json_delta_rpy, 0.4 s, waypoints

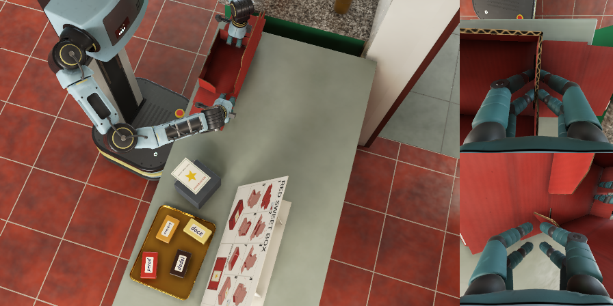R 465 2 37, -8 60 -80, -11 79 60, 9, tips 18 -13 131, 19 13 131, -19 13 131, -19 -13 131. L 364 278 19, -9 -1 -100, -15 99 1, 0, tips 18 6 130, 19 -7 130, -19 -5 130, -19 8 130. Base. Camera 834 -701 1685, -16 31 -94, 89 45 0

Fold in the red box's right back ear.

{"right": {"position": {"x": -32.8, "y": 43.6, "z": -9.1}, "rotation": {"roll": 0.2, "pitch": 0.4, "yaw": 0.9}, "grip": 0.09, "thumb": {"thumb_x": 0.0, "thumb_y": -0.2, "thumb_z": 0.1}, "index": {"index_x": 0.0, "index_y": 0.5, "index_z": -0.1}, "middle": {"middle_x": 0.0, "middle_y": 0.4, "middle_z": 0.5}, "ring": {"ring_x": 0.0, "ring_y": -0.3, "ring_z": 0.1}}, "left": {"position": {"x": 0.2, "y": -0.6, "z": -1.7}, "rotation": {"roll": -0.2, "pitch": 0.2, "yaw": 0.7}, "thumb": {"thumb_x": 0.1, "thumb_y": -22.5, "thumb_z": -14.4}, "index": {"index_x": 0.0, "index_y": 34.8, "index_z": -27.8}, "middle": {"middle_x": 0.0, "middle_y": 31.0, "middle_z": -22.0}, "ring": {"ring_x": 0.0, "ring_y": -31.0, "ring_z": -21.0}}, "base": {"forward": -0.1, "left": -0.4, "turn_left": 0.0}}
